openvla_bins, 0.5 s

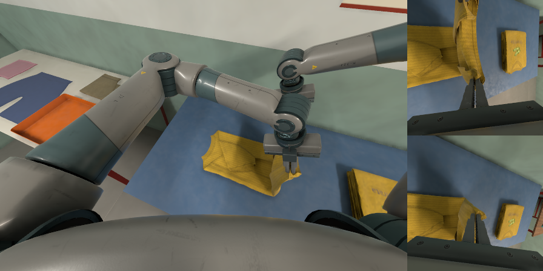R 382 -57 588, 43 63 65, 83 1 -55, 4. L 301 115 472, 43 63 65, 84 0 -55, 5. Base. Head 0 56. Camera 715, 0 -56 -83

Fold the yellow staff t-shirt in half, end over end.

145 134 124 128 129 132 2 142 133 125 129 130 131 13 130 138 132 128 128
